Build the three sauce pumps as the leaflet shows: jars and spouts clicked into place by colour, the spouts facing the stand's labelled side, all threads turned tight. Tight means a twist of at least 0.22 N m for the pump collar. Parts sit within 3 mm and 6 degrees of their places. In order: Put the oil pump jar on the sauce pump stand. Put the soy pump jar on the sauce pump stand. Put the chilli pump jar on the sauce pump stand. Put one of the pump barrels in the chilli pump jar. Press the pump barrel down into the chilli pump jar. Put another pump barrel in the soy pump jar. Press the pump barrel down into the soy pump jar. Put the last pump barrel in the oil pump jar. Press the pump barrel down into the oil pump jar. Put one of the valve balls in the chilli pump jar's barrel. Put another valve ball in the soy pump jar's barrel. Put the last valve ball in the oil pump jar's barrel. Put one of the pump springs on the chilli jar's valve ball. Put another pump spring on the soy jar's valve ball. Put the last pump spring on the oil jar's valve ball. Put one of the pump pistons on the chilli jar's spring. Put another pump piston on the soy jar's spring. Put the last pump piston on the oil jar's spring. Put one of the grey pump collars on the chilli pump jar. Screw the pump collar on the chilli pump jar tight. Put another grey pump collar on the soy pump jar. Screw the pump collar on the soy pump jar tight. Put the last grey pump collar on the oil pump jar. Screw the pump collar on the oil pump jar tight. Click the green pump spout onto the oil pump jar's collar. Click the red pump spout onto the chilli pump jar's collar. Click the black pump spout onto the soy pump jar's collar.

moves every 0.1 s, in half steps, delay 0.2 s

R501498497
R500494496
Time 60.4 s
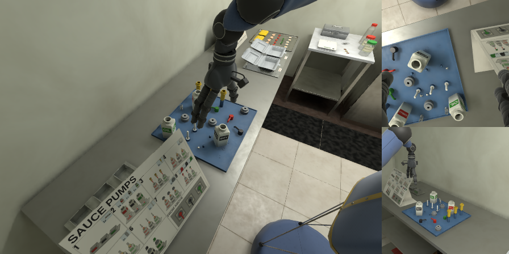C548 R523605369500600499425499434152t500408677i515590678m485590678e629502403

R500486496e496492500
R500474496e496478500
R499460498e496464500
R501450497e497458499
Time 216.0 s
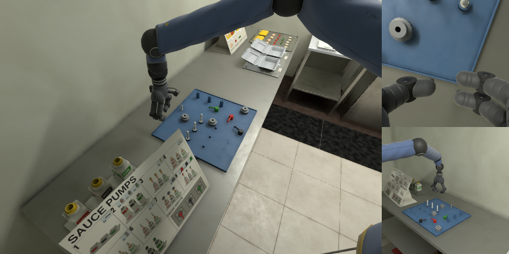C548 R470654418498600498469498405026t500475659i515523660m485523661e574528404

R556524604
R553524599
R545522581
R537518563
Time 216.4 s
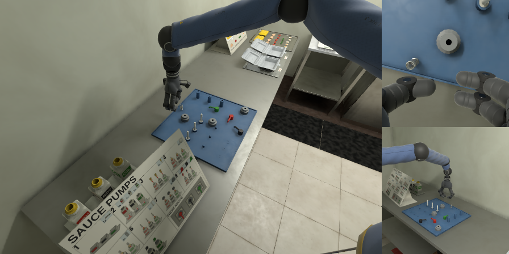C548 R482660440498600499470498405026t500475659i515523660m485523661e582535409

R523514541
R513512524
R507506507
R504500501
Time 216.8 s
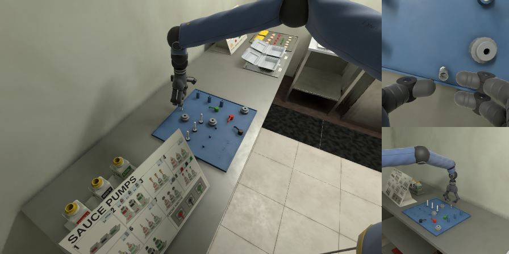C548 R487664450498600499470499405026t500475659i515523660m485523661e584538411

hold
hold
hold
hold
R501496496
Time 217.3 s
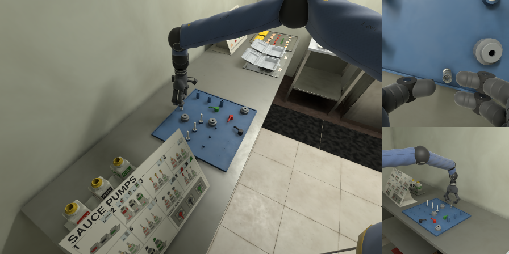C548 R488664451498600500469499405026t500475659i515523660m485523661e584538411

R499496494
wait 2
R501496498
hold
R501502498
R500516497e487534498
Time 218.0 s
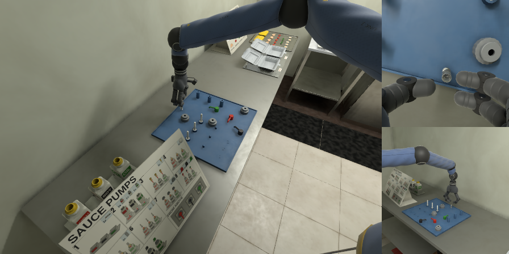C548 R487664451498600500469499405026t500475659i515523660m485523661e584538411

R500530497e487546498
R501540498
R501536498500500500500
R500522497
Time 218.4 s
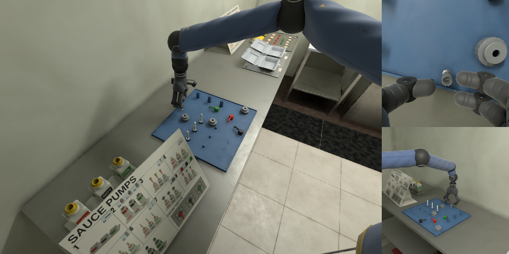C548 R487671451499600499469499405026t500475659i515523660m485523661e583544411

R501512496
hold
hold
hold
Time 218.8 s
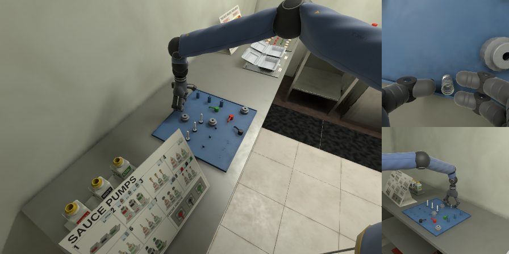C548 R487675451499600499469499405026t500475659i515523660m485523661e583546411

Rt500505500i500495500m500494500
hold
Ri500495500m500494500
Rt500503500i500495500m500494500
Rt500503500i500495500m500494500
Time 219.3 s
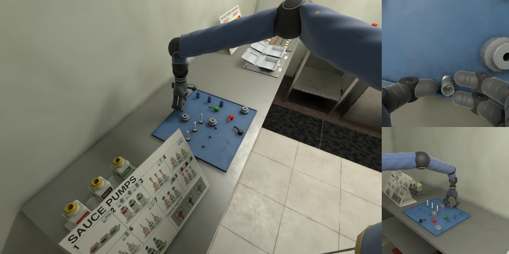C548 R487675451499600499469499405017t500480659i515519660m485519661e583546411

Rt500503500i500495500m500494500
Rt500504500i500495500m500494500
Rt500504500i500495500m500494500
Rt500500499i500499499m500499499
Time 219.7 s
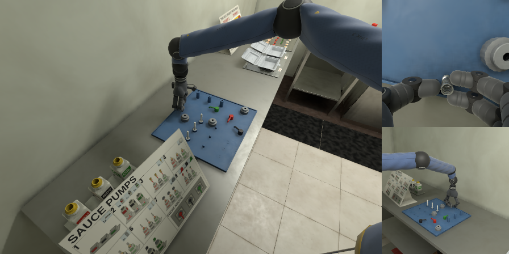C548 R487675451499600499469499405008t500483659i515514660m485512661e583546411

Rt500500498m500499498
hold
Rt500502499i500499499
Ri500498500m500499500
